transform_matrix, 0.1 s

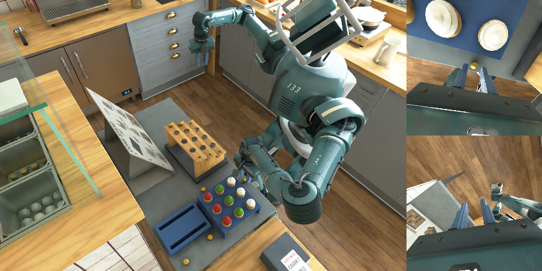R 331 -394 218, 1 0 -100, -100 -7 -1, 29. L 289 159 40, 1 0 -100, 40 -91 0, 29. Base. Camera 574 653 966, -14 -62 -77, -97 24 -1
right matrix: 0.067 -0.998 0.010 0.331 -0.998 -0.067 0.003 -0.394 -0.002 -0.010 -1.000 0.218; gripper: 0.029
left matrix: 0.915 0.404 0.008 0.289 0.404 -0.915 0.003 0.159 0.008 0.001 -1.000 0.040; gripper: 0.029
base: 0.000 0.000 0.000

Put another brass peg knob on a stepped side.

right matrix: 0.067 -0.998 0.010 0.332 -0.998 -0.067 0.003 -0.394 -0.002 -0.010 -1.000 0.218
left matrix: 0.914 0.406 0.009 0.290 0.406 -0.914 0.003 0.160 0.009 0.001 -1.000 0.020
